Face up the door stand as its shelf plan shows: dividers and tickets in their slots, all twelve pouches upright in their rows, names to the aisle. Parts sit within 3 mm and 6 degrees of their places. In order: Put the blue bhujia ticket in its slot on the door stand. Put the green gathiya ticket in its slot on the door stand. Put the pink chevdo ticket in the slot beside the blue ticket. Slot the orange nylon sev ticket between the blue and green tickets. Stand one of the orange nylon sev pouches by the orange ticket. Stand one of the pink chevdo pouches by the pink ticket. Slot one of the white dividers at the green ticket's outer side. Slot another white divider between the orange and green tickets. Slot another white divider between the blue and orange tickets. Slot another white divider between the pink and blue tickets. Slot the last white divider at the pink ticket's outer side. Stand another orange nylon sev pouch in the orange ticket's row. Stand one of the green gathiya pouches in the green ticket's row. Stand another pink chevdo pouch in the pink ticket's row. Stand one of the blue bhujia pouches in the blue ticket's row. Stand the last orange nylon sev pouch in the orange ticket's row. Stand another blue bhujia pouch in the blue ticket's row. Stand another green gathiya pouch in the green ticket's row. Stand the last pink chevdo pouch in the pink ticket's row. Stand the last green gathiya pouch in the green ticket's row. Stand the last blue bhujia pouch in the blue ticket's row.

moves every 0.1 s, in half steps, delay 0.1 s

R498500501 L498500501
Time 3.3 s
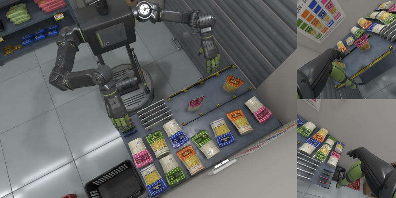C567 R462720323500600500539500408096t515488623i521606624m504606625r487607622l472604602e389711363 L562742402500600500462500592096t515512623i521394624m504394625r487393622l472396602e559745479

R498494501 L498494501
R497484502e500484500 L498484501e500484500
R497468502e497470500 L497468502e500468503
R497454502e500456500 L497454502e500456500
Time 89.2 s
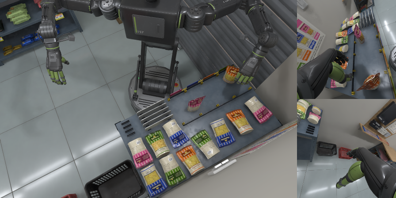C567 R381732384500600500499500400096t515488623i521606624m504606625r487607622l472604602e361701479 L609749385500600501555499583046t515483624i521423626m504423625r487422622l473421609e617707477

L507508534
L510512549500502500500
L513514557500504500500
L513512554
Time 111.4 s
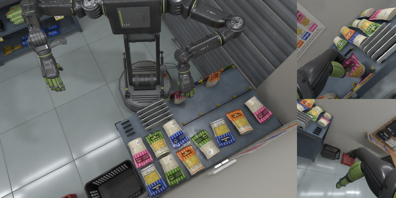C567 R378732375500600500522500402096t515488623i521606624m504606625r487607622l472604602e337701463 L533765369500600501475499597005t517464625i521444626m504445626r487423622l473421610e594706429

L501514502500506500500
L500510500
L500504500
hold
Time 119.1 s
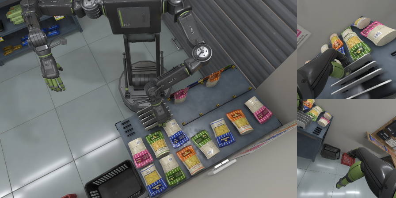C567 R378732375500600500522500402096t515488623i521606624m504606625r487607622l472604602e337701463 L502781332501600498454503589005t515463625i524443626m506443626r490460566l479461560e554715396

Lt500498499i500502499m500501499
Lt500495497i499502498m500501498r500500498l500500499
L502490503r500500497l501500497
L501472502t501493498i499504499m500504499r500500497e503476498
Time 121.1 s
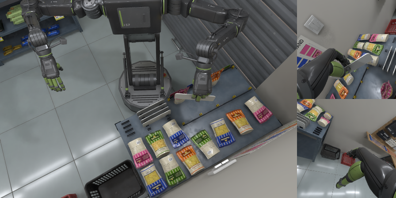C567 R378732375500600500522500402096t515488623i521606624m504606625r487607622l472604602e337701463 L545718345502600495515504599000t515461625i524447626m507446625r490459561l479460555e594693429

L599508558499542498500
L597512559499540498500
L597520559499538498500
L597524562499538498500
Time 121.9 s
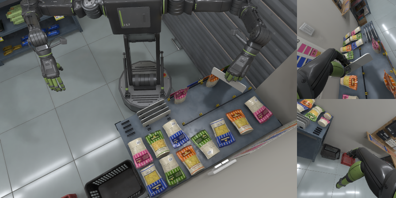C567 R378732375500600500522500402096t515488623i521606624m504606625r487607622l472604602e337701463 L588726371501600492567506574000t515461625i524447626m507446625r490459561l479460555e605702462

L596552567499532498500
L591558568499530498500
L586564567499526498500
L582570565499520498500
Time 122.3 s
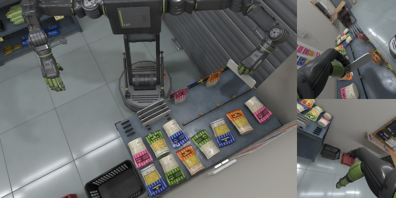C567 R378732375500600500522500402096t515488623i521606624m504606625r487607622l472604602e337701463 L609737386499599490583507555000t515461625i524447626m507446625r490459561l479460555e605702469

L573576563500514497500
L564582560500508497500
L546578548
L530570535
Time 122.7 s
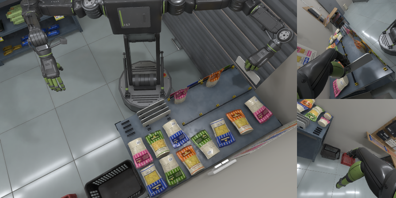C567 R378732375500600500522500402096t515488623i521606624m504606625r487607622l472604602e337701463 L625753399498599490589506545000t515461625i524447626m507446625r490459561l479460555e605703471

L515558521
L504546509
L498530501
L497514500500502500500
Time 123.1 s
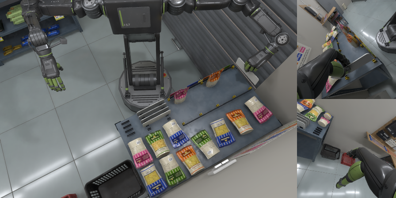C567 R378732375500600500522500402096t515488623i521606624m504606625r487607622l472604602e337701463 L630766405499599490589506545000t515461625i524447626m507446625r490459561l479460555e605704470

L500502500
hold
hold
hold
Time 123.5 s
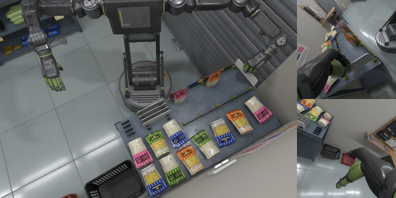C567 R378732375500600500522500402096t515488623i521606624m504606625r487607622l472604602e337701463 L630768405498599490589506545000t515461625i524447626m507446625r490459561l479460555e605704469

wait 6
L497498500
hold
hold
hold
L497510500499498498500
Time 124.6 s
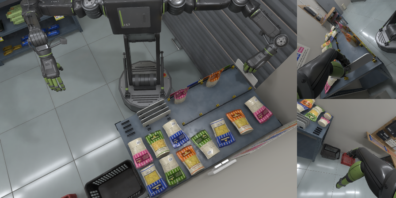C567 R378732375500600500522500402096t515488623i521606624m504606625r487607622l472604602e337701463 L629768405499599490589506545000t515461625i524447626m507446625r490459561l479460555e605704469

L496520498497496500500
L496520501498496501500
L497516500500496500500
L497512500
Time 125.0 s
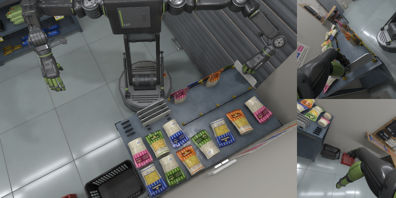C567 R378732375500600500522500402096t515488623i521606624m504606625r487607622l472604602e337701463 L629772404499599489588506547000t515461625i524447626m507446625r490459561l479460555e605704470

L497512500500498500500
L497512502
L497512502
L498510504501500502500
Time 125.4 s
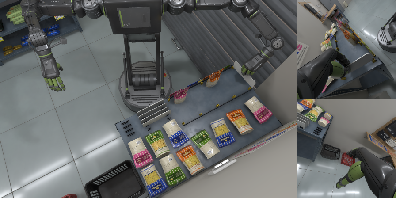C567 R378732375500600500522500402096t515488623i521606624m504606625r487607622l472604602e337701463 L628774404499599489588506548000t515461625i524447626m507446625r490459561l479460555e605704470

L497508502504502502500
L498508501504502502500
L499508498504502502500
L500508497507502503500
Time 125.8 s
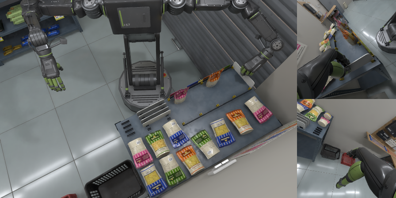C567 R378732375500600500522500402096t515488623i521606624m504606625r487607622l472604602e337701463 L628776405497600491588506547000t515461625i524447626m507446625r490459561l479460555e605705468

L504510495509500503500
L501508494508500504500
hold
L498500501500500500500
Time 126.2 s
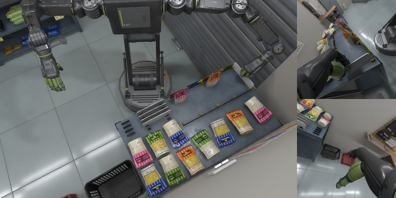C567 R378732375500600500522500402096t515488623i521606624m504606625r487607622l472604602e337701463 L628778404495600496588506547000t515461625i524447626m507446625r490459561l479460555e605707462

hold
hold
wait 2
L501506502
L501512502
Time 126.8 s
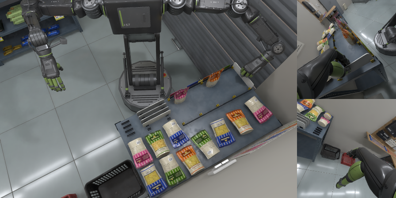C567 R378732375500600500522500402096t515488623i521606624m504606625r487607622l472604602e337701463 L628778404495600496588506547000t515461625i524447626m507446625r490459561l479460555e605707462

L500514500
L499514498
hold
hold
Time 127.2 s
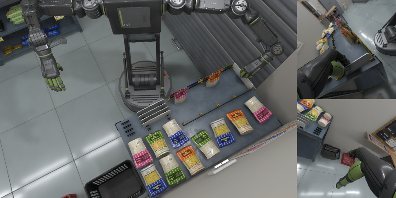C567 R378732375500600500522500402096t515488623i521606624m504606625r487607622l472604602e337701463 L629781404495600496588506547000t515461625i524447626m507446625r490459561l479460555e604708461

L498502501
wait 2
Lt501497499i500501499m500501499
Lt501500500i500499500m500501500
Lt500502500i500498500m500498500
Lt500504500i500496500m500496500
Lt500506500i500493500m500492500r500500501l500500501
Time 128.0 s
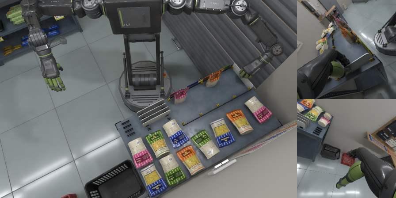C567 R378732375500600500522500402096t515488623i521606624m504606625r487607622l472604602e337701463 L628781404495600496588506547003t515463625i524445626m507445625r490459561l479460555e604708461

Lm500494500r500500502l500500502
Lt500502500r500500503
Li500499500l500500502
L500488500r500500502
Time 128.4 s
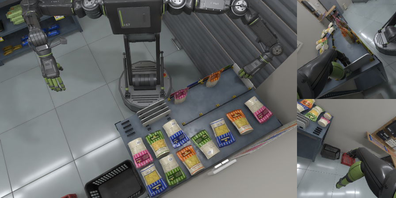C567 R378732375500600500522500402096t515488623i521606624m504606625r487607622l472604602e337701463 L628781404495600496588506547014t515468625i524439626m507439625r490459563l479460557e604708461

L500470500r500500502l500500501
L493450497500498500500l500501501
L479434490500494500500
L456428479500484500500
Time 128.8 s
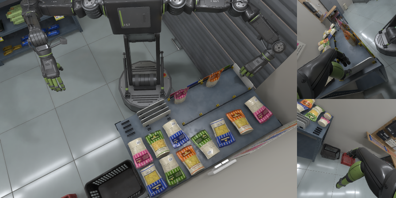C567 R378732375500600500522500402096t515488623i521606624m504606625r487607622l472604602e337701463 L627773403495600496587506548014t515468625i524439626m507439625r490459565l478460558e605706464

L427430465500474500500l501500501
L406438453500468500500
L396448448500466500500
L396460448501464502500r500501501
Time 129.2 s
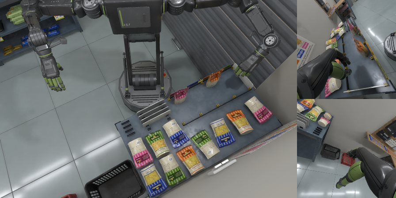C567 R378732375500600500522500402096t515488623i521606624m504606625r487607622l472604602e337701463 L611759395497600496576505564014t515468625i524439626m507439625r490459566l479461559e605702476

L398468449501464502500
L404474453500468500500e501502502
L411478457500470500500e501506492
L417480458500470503500
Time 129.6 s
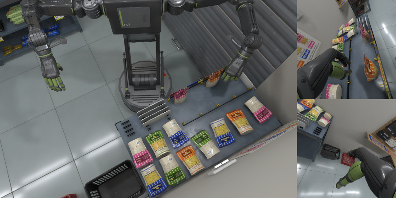C567 R378732375500600500522500402096t515488623i521606624m504606625r487607622l472604602e337701463 L590752384498600496558504581014t515468625i524439626m507439625r490460566l479461559e604700479

L421486460500472503500
L423490463501474502500
L425490462500474500500
L425490462500474500500
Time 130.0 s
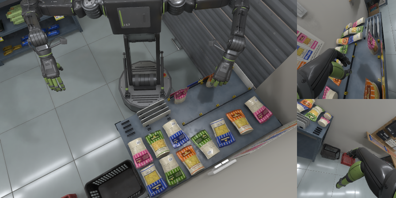C567 R378732375500600500522500402096t515488623i521606624m504606625r487607622l472604602e337701463 L573749376498600496540504591014t515468625i524439626m507439625r490460566l479461559e605702473

L423492463500472500500
L418494460500470500500
L412496454500468500500
L404498450501466502500e473518385
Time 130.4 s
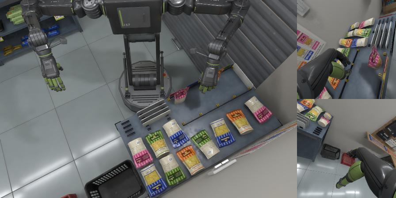C567 R378732375500600500522500402096t515488623i521606624m504606625r487607622l472604602e337701463 L555747367500600496521504598014t515468625i524439626m507439625r490460566l479461559e604705458

L395502447501464502500e458514370
L391508445500462500500
L388514444500460500500
L388520444500460500500
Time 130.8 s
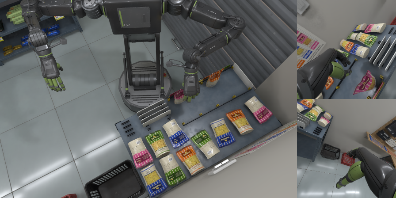C567 R378732375500600500522500402096t515488623i521606624m504606625r487607622l472604602e337701463 L532748355500600497493503600014t515468625i524439626m507439625r490460566l479461559e595708431

L389530446500462500500
L394544450500464500500e385524402
L404560453500466500500e385526422
L422570462498472501500e399534446
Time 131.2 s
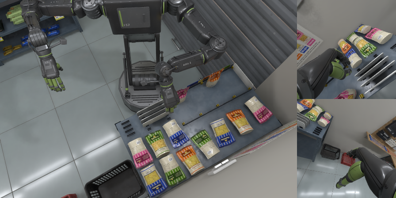C567 R378732375500600500522500402096t515488623i521606624m504606625r487607622l472604602e337701463 L509756343501600498466502594014t515468625i524439626m507439625r490460566l479461559e572714405

L444580476498482501500e425540469
L472576488498490501500
L491566497
L500552500
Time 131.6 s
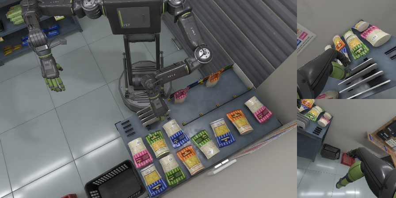C567 R378732375500600500522500402096t515488623i521606624m504606625r487607622l472604602e337701463 L498772338501600498454502589014t515468625i524439626m507439625r490460566l479461559e556721397

L501544502
L502530503
hold
hold
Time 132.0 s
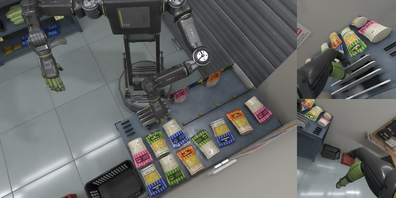C567 R378732375500600500522500402096t515488623i521606624m504606625r487607622l472604602e337701463 L498780338500600498454502589014t515468625i524439626m507439625r490460566l479461559e555726398

hold
L501500502
hold
L501500502
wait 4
L502500503
hold
hold
hold
Lt500494500i500505500m500505500
hold
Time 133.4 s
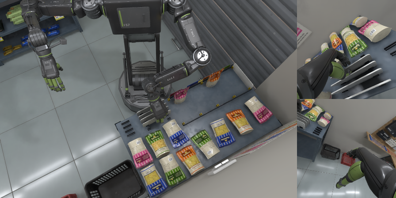C567 R378732375500600500522500402096t515488623i521606624m504606625r487607622l472604602e337701463 L498780338500600498454502589013t515467625i524439626m507439625r490460566l479461559e555727399

Lt500494500i500506500m500505500
Lt500494500i500506500m500505500
Lt500495500i500506500m500505500
Lt500496499i499502499m500501499
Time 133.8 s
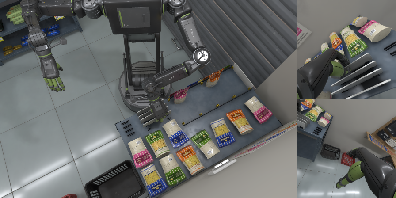C567 R378732375500600500522500402096t515488623i521606624m504606625r487607622l472604602e337701463 L498780338500600498454502589000t515461625i524446626m507445626r490460566l479461559e555727399

Lt500493497i499502498m499501498r500500498l500500498
Lr500500497
Lt501495498r500500497l500500497
Li499504499r500500497
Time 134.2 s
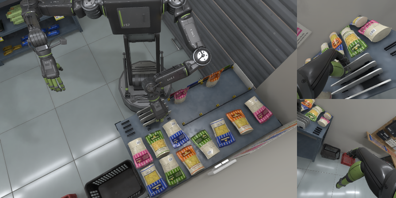C567 R378732375500600500522500402096t515488623i521606624m504606625r487607622l472604602e337701463 L498781338500600498454502589000t515460624i524445626m506445625r490460564l479460558e555727399

L501488502
L501472502
L501452502i499503499r499499499l500499499e505472494
L501438502
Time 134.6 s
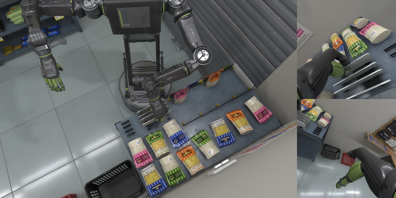C567 R378732375500600500522500402096t515488623i521606624m504606625r487607622l472604602e337701463 L498776338500600498454502589000t515460625i524446626m506445625r490460562l479460556e555725398

L505426504
L513414508502504499500
L531410517500514497500
L559414532499524498500e572454530
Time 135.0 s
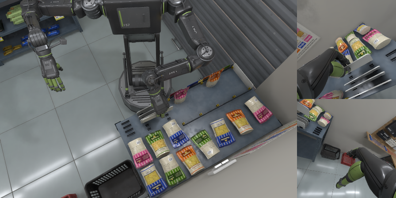C567 R378732375500600500522500402096t515488623i521606624m504606625r487607622l472604602e337701463 L500759339501600498457502590000t515460625i524446626m506445625r490460561l478459555e557718397

L583426542500532500500e602458556
L595436548502538499500e611466576
L600448552500540497500
L602456556500542497500
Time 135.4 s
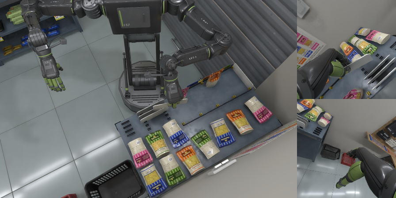C567 R378732375500600500522500402096t515488623i521606624m504606625r487607622l472604602e337701463 L518744348502600497480503598000t515460625i524446626m506445625r490460561l478459555e577709408

L605462556500542497500
L604466554499542498500
L600472552500542500500
L596478550502540499500
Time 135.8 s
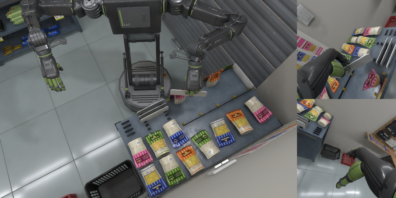C567 R378732375500600500522500402096t515488623i521606624m504606625r487607622l472604602e337701463 L541736359502600495512504599000t515460625i524446626m506445625r490460561l478459555e597706433

L591482546499536498500
L584484544499534498500
L580486542499534498500
L580490542499534498500
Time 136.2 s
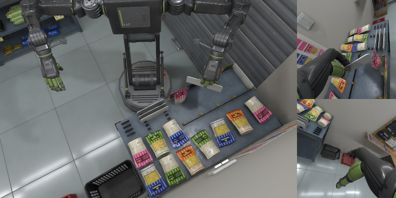C567 R378732375500600500522500402096t515488623i521606624m504606625r487607622l472604602e337701463 L560732369502600494538505592000t515460625i524446626m506445625r490460561l478459555e604703457

L580492542499534498500
L579494543499534498500
L581498543499534498500
L587500544499536498500e502502530
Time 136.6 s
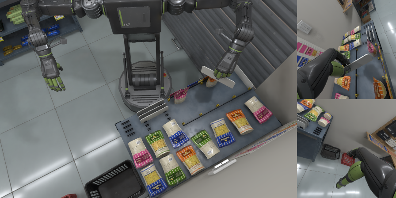C567 R378732375500600500522500402096t515488623i521606624m504606625r487607622l472604602e337701463 L577730378501600492560506580000t515460624i524446626m506445625r490460561l478459555e605701470

L591506546499538498500e499506520
L592510548499538498500
L593522550499538498500
L588536546499538498500
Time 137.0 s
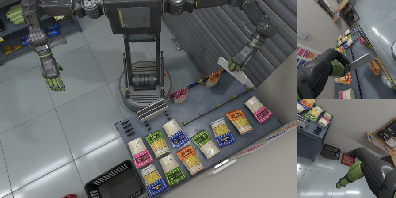C567 R378732375500600500522500402096t515488623i521606624m504606625r487607622l472604602e337701463 L597732388499600490579507561000t515460624i524446626m506445625r490460561l478459555e605701476

L568552535499530498500t500495499i499503499m500501500r500499499
L538564520500518497500
L516576509500508497500
L504578502
